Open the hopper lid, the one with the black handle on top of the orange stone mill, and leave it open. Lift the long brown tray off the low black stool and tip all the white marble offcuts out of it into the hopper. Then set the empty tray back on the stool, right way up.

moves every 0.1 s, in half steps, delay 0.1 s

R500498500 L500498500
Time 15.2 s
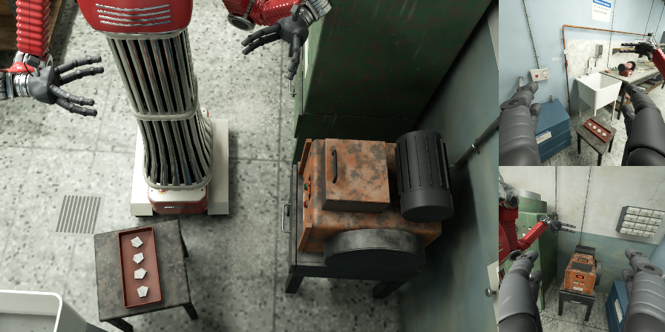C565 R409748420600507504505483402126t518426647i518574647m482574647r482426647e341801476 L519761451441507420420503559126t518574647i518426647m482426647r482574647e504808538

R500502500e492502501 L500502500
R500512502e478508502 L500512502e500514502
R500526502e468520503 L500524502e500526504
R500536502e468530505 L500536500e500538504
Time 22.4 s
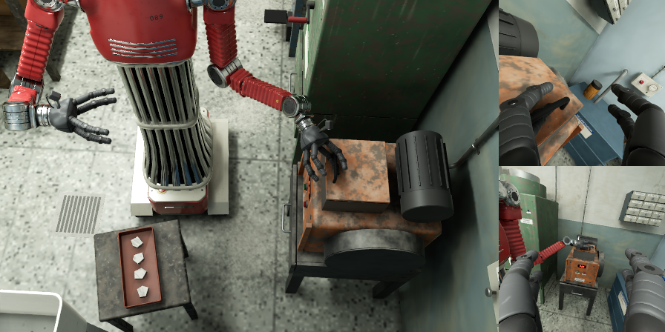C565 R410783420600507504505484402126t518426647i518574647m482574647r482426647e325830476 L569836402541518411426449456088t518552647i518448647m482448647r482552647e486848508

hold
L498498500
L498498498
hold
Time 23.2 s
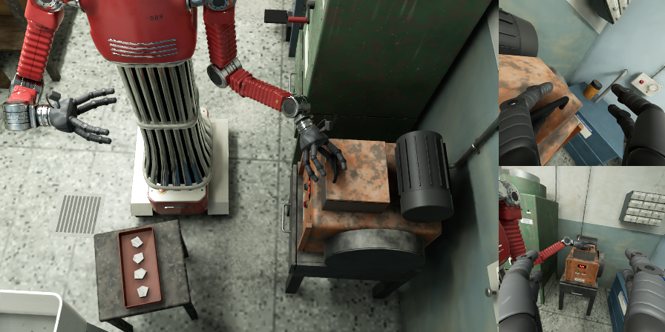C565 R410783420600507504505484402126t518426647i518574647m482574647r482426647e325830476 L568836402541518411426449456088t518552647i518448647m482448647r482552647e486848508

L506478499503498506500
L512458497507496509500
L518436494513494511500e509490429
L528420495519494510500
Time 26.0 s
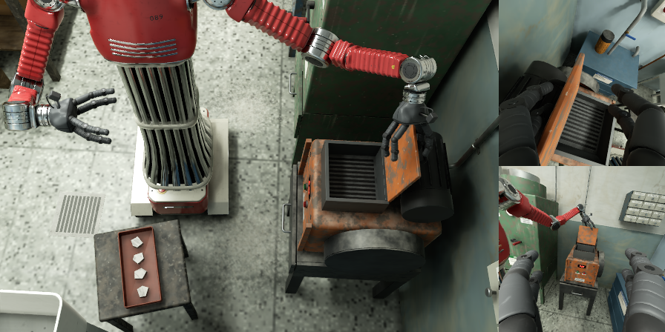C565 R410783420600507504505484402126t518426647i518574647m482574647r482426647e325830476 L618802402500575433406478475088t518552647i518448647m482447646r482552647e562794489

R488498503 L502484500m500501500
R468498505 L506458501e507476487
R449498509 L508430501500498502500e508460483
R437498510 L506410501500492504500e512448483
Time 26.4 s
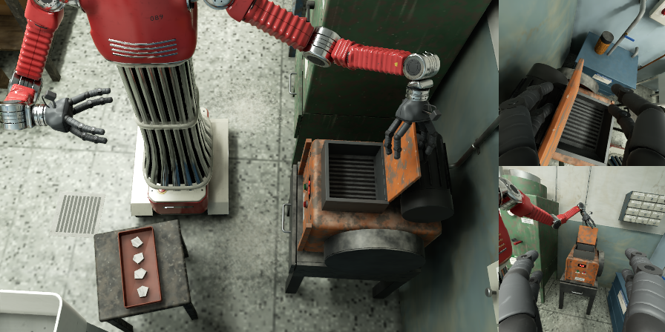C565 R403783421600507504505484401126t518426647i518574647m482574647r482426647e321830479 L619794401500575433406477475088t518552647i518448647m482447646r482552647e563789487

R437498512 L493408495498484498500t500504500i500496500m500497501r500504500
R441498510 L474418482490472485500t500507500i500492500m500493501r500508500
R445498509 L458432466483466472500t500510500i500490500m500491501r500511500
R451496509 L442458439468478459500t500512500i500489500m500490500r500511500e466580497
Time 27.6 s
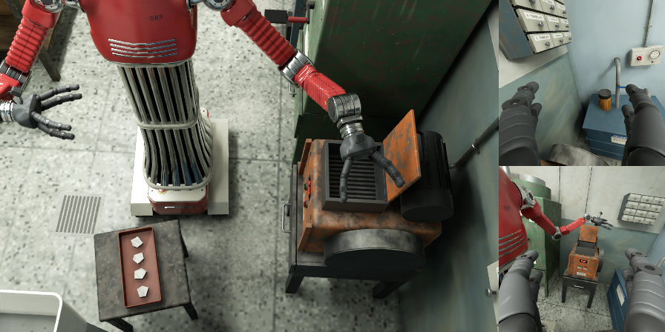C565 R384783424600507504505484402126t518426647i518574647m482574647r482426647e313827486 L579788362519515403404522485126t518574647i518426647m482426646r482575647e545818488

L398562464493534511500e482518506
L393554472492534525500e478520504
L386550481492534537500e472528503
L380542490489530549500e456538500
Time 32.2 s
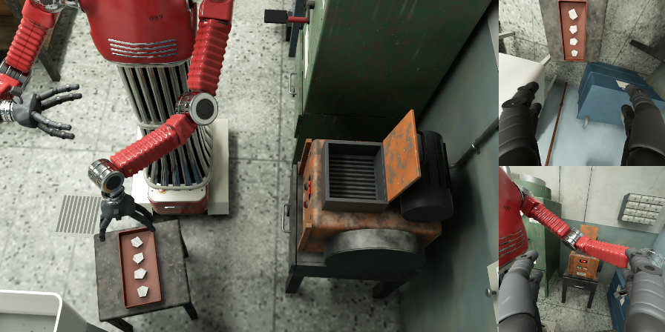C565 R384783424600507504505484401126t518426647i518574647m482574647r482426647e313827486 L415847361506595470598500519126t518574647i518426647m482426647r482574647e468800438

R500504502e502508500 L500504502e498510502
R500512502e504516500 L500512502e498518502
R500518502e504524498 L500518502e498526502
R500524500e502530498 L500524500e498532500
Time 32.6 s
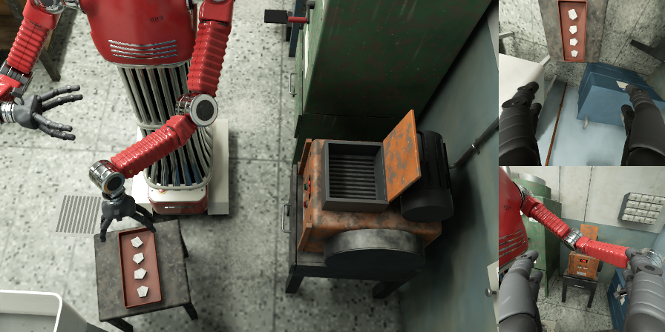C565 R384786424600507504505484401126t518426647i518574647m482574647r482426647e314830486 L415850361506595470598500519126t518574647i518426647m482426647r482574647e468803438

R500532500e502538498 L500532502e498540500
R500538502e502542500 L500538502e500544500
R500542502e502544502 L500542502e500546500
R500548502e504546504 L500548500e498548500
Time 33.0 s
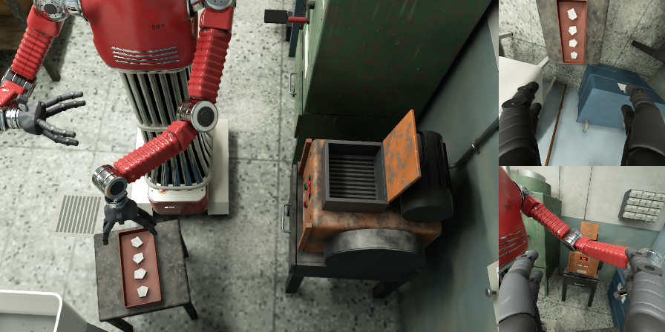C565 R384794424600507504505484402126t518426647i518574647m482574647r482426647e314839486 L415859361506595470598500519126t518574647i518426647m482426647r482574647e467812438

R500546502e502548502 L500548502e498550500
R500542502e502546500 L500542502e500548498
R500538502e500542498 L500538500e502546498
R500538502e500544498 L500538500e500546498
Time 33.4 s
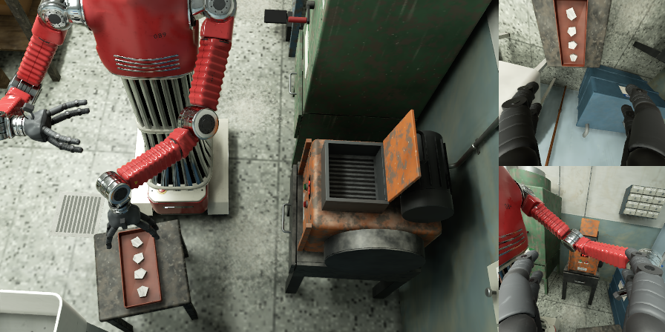C565 R385805424600507504505484401126t518426647i518574647m482574647r482426647e315849487 L415869361506595470598500519126t518574647i518426647m482426647r482574647e467823438

R500538502e500542498 L500538502e502548498
R500538502e500544498 L500536502e502548498
R500538502e500544498 L500538502502500500500e502548496
R500540500e500546498 L500540502e502548496
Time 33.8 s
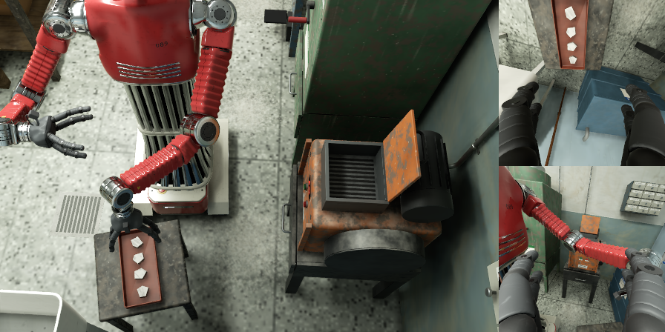C565 R385813424600507504505484402126t518426647i518574647m482574647r482426647e314858486 L415878361506595470598500519126t518574647i518426647m482426647r482574647e468833437

R500544500e502548500 L500546502e502552498
R500542502e502546498 L500542500e504552498
R500540502e500546498 L500540502e504552498
R500538502502500500500e500544498 L500538502e504550496
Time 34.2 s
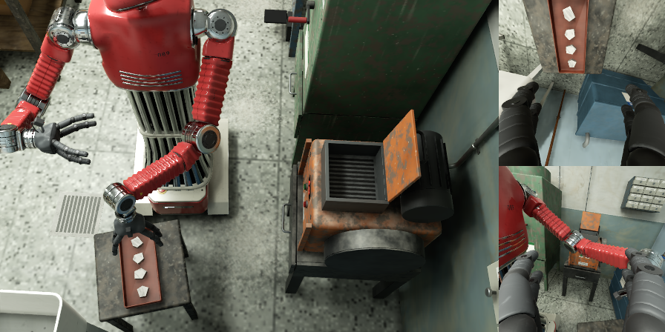C565 R384823424600507504505484401126t518426647i518574647m482574647r482426647e315868486 L415888361506595471598500519126t518574647i518426647m482426647r482574647e468844436

R500538502e500544498 L500538502e504550496
R500542502e500546498 L500542500e502552496
R500540500e500546498 L500540500e502552496
R500540500e502546498 L500540502e502552496
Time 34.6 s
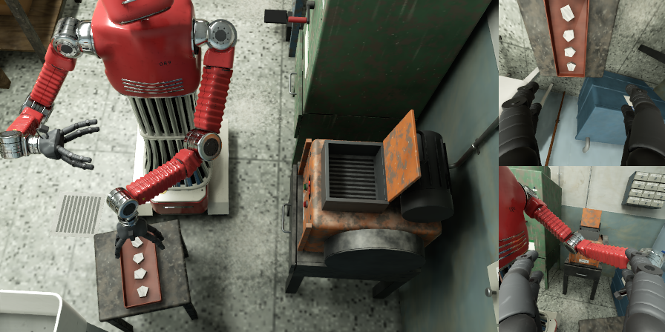C565 R384832424600507504505485401126t518426647i518574647m482574647r482426647e314878485 L415897361506595471598500519126t518574647i518426647m482426647r482574647e469855435

R500540502e500546498 L500540502e504552496
R500542502e500546500 L498542502e504552496
R500542502e500546498 L498540502e504552496
R500540502e502546498 L500540500e504552496
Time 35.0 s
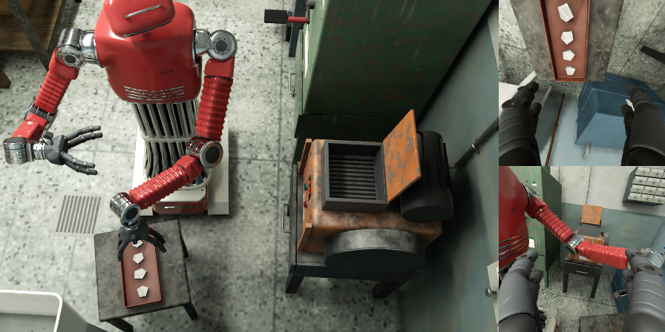C565 R384842424600507504505485401126t518426647i518574647m482574647r482426647e314887485 L414907361506595471598500519126t518574647i518426647m482426647r482574647e469866434

R500538502e500546496 L502540500e503552494
R500538500e500544496 L500538500e503552494
R500540502e500546498 L500538502e504552496
R500540502e502546500 L500540502e504552496
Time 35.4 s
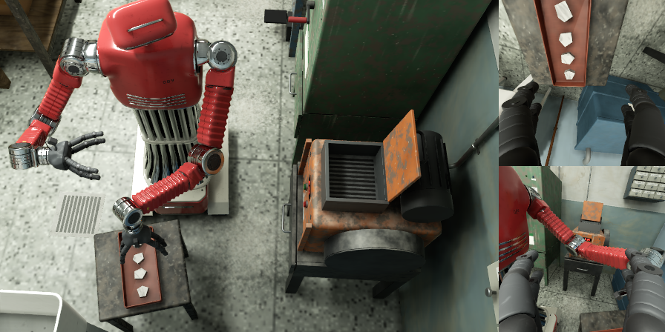C565 R384851424600507504505485401126t518426647i518574647m482574647r482426647e314897484 L415916361506595471598500519126t518574647i518426647m482426647r482574647e470877433

R500540502e502546498 L500538502e501550494
R500540502e502546496 L500540502e501552494
R500540502e502546496 L500540500e503554494
R500538502e500546496 L500538500e503552494
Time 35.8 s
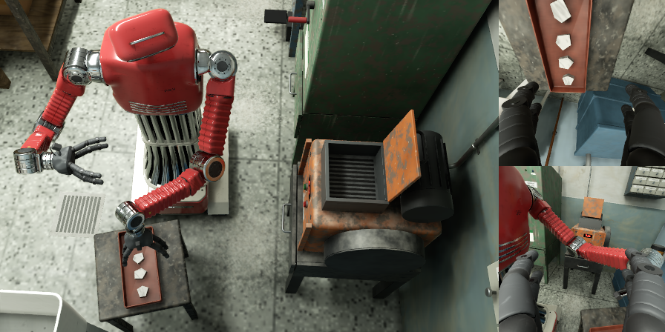C565 R385860424600507504505485401126t518426647i518574647m482574647r482426647e315907484 L415925361506595471598500519126t518574647i518426647m482426647r482574647e470888432

R500540502e502546498 L500540502e503554494
R500538502e502546496 L500538502e503554494
R500538502e502546496 L500536500e501552494
R500538502e502546496 L500536500e501552494
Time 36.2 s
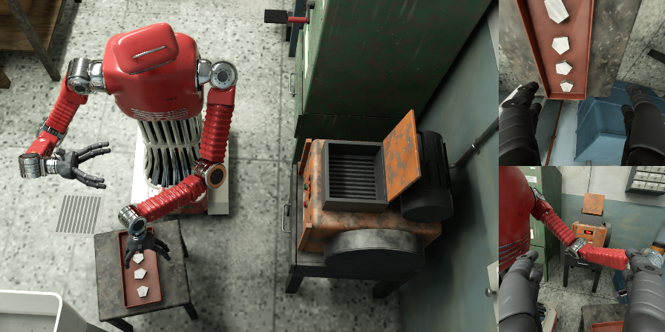C565 R385869424600507504505485401126t518426647i518574647m482574647r482426647e315917483 L415934361506595471598500519126t518574647i518426647m482426647r482574647e471900430

R500536502e504546496 L500536502e501552494
R500532502e501546492 L500532502e503550492
R500524502498500500500e499540488 L500522500e501544490
R500518504e501530492 L500514500e501534494
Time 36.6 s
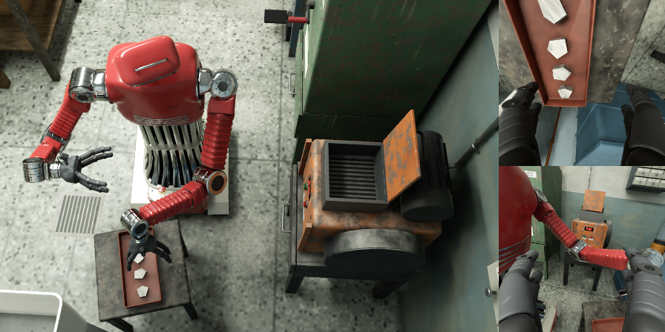C565 R385876424600507504505484401126t518426647i518574647m482574647r482426647e315927481 L415941361506595471598500519126t518574647i518426647m482426647r482574647e471910428

R500508504e504520496 L498506500498500500500e500520498
Re506510497
L500500502
hold
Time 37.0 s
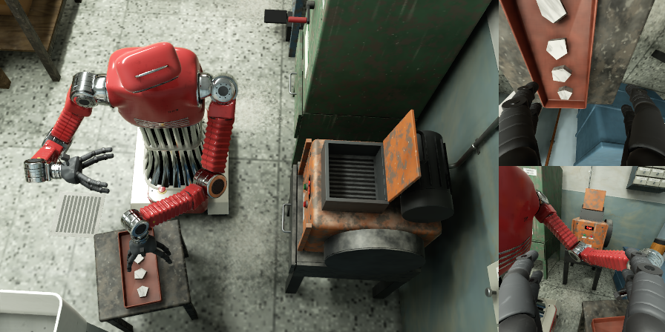C565 R385877424600507504505484401126t518426647i518574647m482574647r482426647e315929480 L415942361506595470598500519126t518574647i518426647m482426647r482574647e471913428

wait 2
Lt500501500i500499500
Lt500506497i500493497m500494497r500506497
Lt500516490i500484491m500484491r500516491
Lt500524483i500476485m500476485r500524485
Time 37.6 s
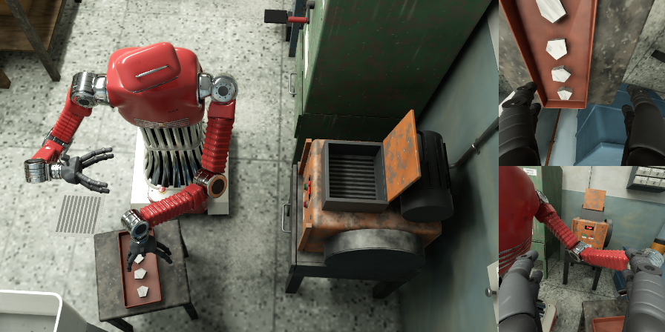C565 R385878424600507504505484401126t518426647i518574647m482574647r482426647e316929480 L415942361506595470598500519126t518580643i518420644m482421644r482579644e471913428

Lt500521483i500477484m500477484r500523484
Lt500513489
Lt500504495
Lt500501499m500497498
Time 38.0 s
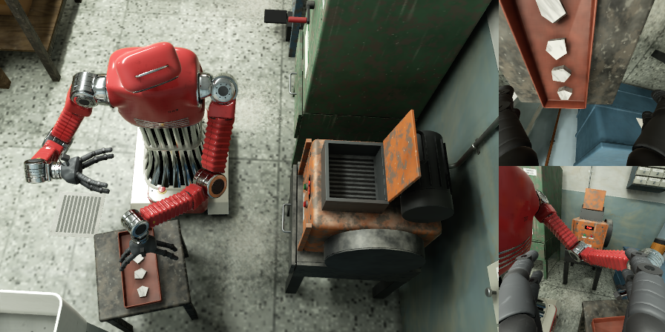C565 R385878424600507504505484401126t518426647i518574647m482574647r482426647e316929480 L415942361506595470598500519126t518601627i518399629m482400630r482601629e471913428

hold
L496500498t500498501i500502501m500504502r500497502
L483506488t500494505i500507504m500509505r500493504
L470512477t500491508i500510506m500512507r500490506
L456522466t500489509i500511507m500506503r500489507
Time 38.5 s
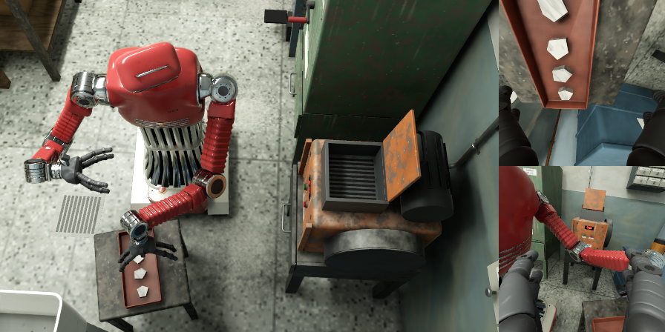C565 R385878424600507504505484401126t518426647i518574647m482574647r482426647e316929480 L412944359506595470598500520126t518597630i518402632m482405633r482597632e468911427

L452532464498502500500t500495504i500505503m500505504r500495503
L461540474t500495504i500504503m500504503r500496503
L476544484t500500499i500502501m500501500
L489542493t500496503i500509505m500506503r500491505
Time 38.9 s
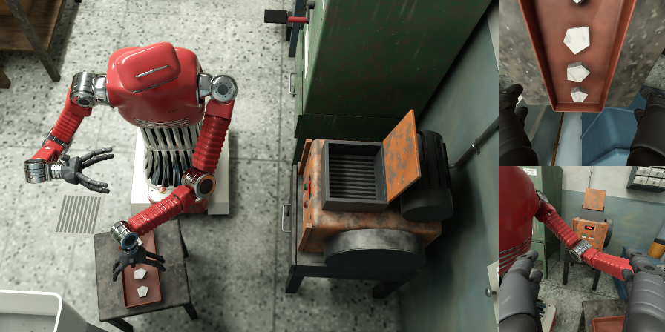C565 R385878424600507504505484401126t518426647i518574647m482574647r482426647e316929481 L404952353506595470598500519126t518589637i518410636m482411637r482590637e459906426

L496540498t500499501i500502501m500501501r500498501
L498538500t500497502i500505503m500505503r500495503
L500536500t500501500i500498499m500497499r500502499
L500534502t500497502i500501502m500501501r500498502
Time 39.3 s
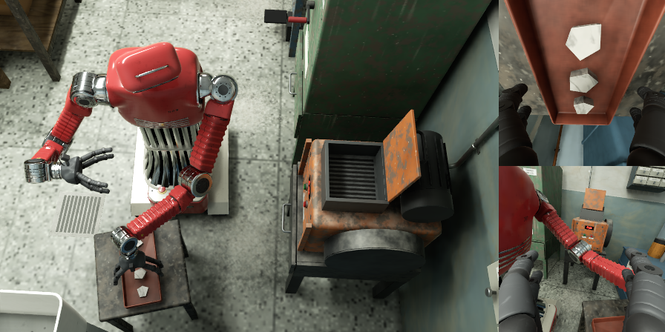C565 R385878424600507504505484401126t518426647i518574647m482574647r482426647e316929481 L403961352506595469598500519126t518587639i518415639m482414639r482585640e458907427

L500526502t500496503i500502502m500502502r500497502
L500512502t500495504i500504503m500505503r500496503
L500500500t500496503i500506504m500505503r500496503
Lt500501499i500506503m500504503r500496502
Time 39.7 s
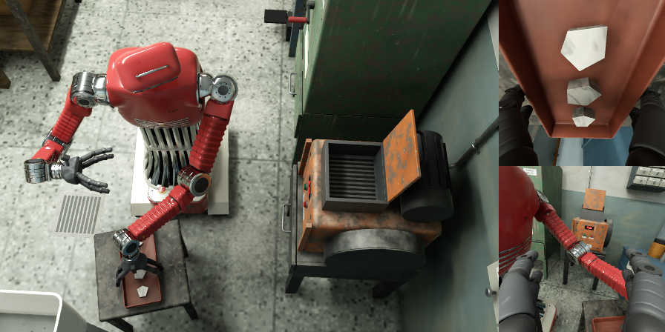C565 R385878424600507504505484401126t518426647i518574647m482574647r482426647e316929481 L403966352506595469598500519126t518584641i518416641m482416641r482582642e457908428

Li500501500m500504503r500495503
Lm500504502r500498501
Lm500505503r500501500
Li500499500m500505503
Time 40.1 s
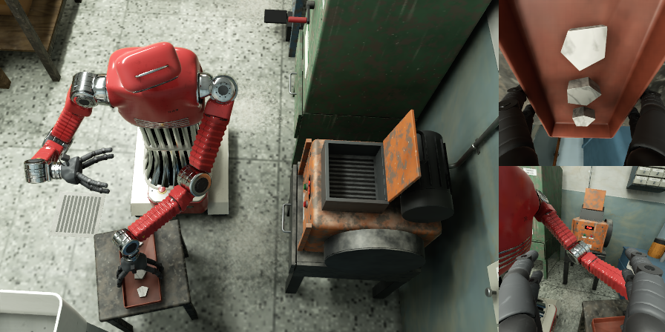C565 R385878424600507504505484401126t518426647i518574647m482574647r482426647e316929481 L403965352506595469598500519126t518585640i518417641m482421643r482581643e457908428

Li500499500
Lt500492504i500510504m500511504r500486505
Lt500482508i500527509m500527507r500470509
Lt500472509i500541509m500543507r500455509
Lm500543506r500456508
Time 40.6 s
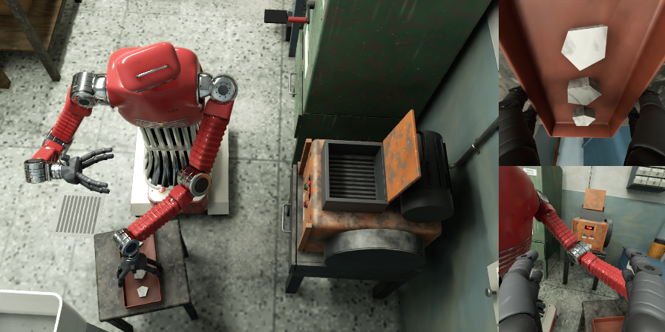C565 R385878424600507504505484401126t518426647i518574647m482574647r482426647e316929481 L403965352506595469598500519126t518580642i518423643m482425645r482578644e457908428

Lr500456508
Lm500541506
L500494502
L500480502
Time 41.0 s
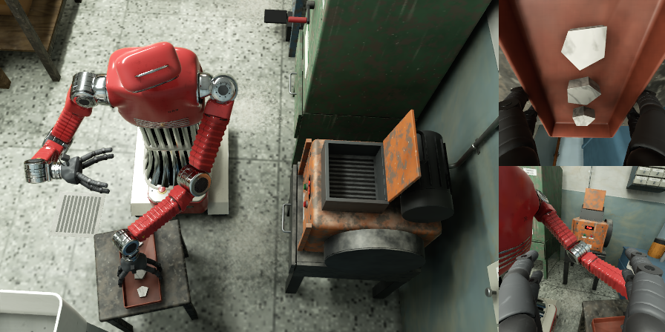C565 R385878424600507504505484401126t518426647i518574647m482574647r482426647e316929481 L403965352506595470598500519126t518578643i518425644m482426645r482577644e457907428

L500458500
L500434500
L498422500
L498430502
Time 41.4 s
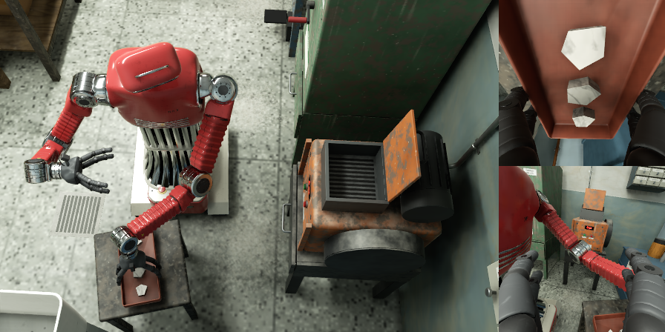C565 R385878424600507504505484401126t518426647i518574647m482574647r482426647e316929480 L403954352506595469598500519126t518578643i518425644m482426645r482577644e459906426

L500446502
L502472502502500500500
L500488500
hold
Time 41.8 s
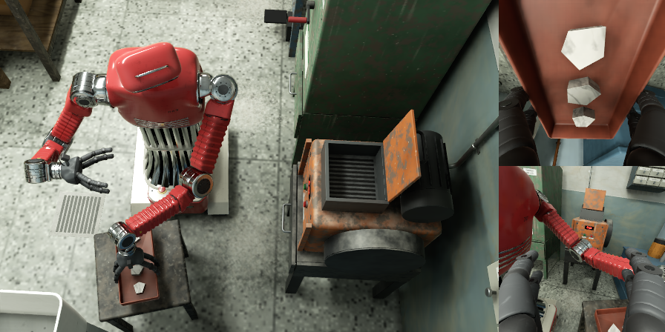C565 R385878424600507504505484401126t518426647i518574647m482574647r482426647e316929481 L403948352506595469598500519126t518578643i518425644m482426645r482577644e459905425

Lt500478506i500533507m500543506
R500496502 L500492502
R500484504498500500500e508492497 L500480502e498484502
R498468504e516478496 L500462500e495464507
R500452504e516466494 L498444500e491448511
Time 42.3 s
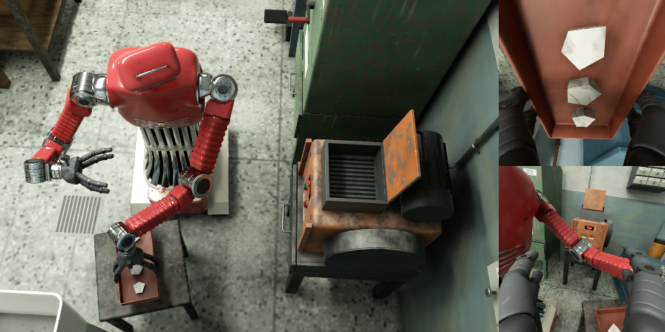C565 R385876424600507504505483402126t518426647i518574647m482574647r482426647e317927480 L403946351506595469598500519126t518578642i518425644m482426645r482577644e458901426

R500444504e511458491 L498438502500500500500e489446511
R500448502e508458495 L500446502e493448511
R500454502498500500500e508460499 L502452502e493448511
R500460502e508460503 L500456502e493448511
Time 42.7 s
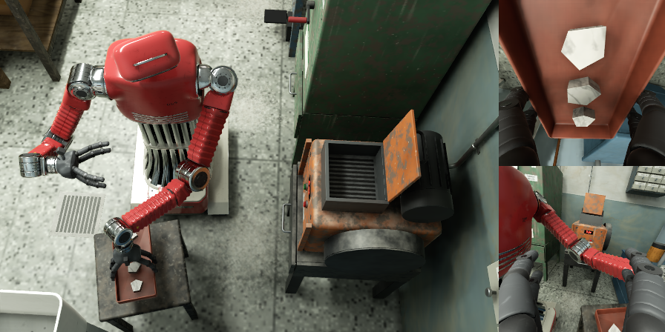C565 R384865424600507504505483402126t518426647i518574647m482574647r482426647e319918478 L403935351506595469598500519126t518578642i518425644m482426645r482577644e456890428

R500460502500500500500e506460503 L498456502e493448511
R500458502e506460503 L500458504e491450511
R500458502e506458503 L500458502e491448511
R500464500502500500500e507460507 L500464502502500502500t500479506i500532507m500544506e491450511
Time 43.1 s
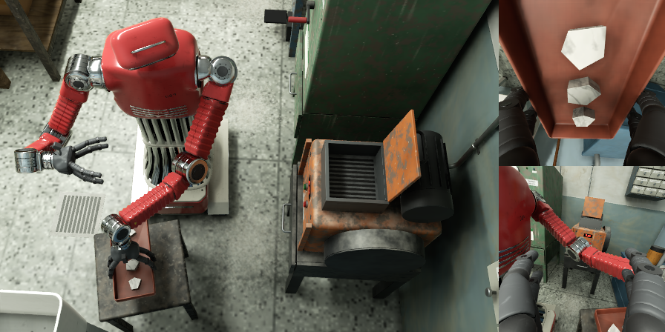C565 R384856424600507504505482402126t518426647i518574647m482574647r482426647e320910479 L403926351506595469598500518126t518578642i518425644m482426645r482577644e454879430

R500476500e509466513 L500476504e489452513
L500490504502500500500e491476509
Le494494503
hold
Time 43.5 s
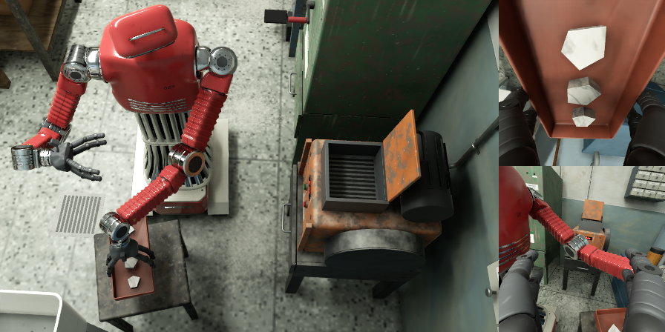C565 R384853424600507504505483402126t518426647i518574647m482574647r482426647e321905481 L403923352506595470598500518126t518578642i518425644m482426645r482577644e453873432

R500494500 L500490500
hold
L500488502
R500496502 L506468503
